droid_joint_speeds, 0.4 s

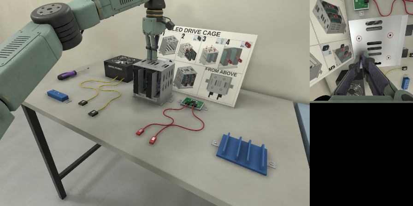R joints -22 110 85 48 78 107 74, 869 -41 164, 1 0 -100, -98 21 -1, 4. Torso joints 570. Base. Camera 202 -330 368, 80 32 -51, 40 -92 4

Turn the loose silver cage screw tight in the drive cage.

[-0.05, -0.04, -0.09, 0.07, 0.06, 0.03, 2.10, 0.99, 0.000, 0.000, 0.000, 0.000]
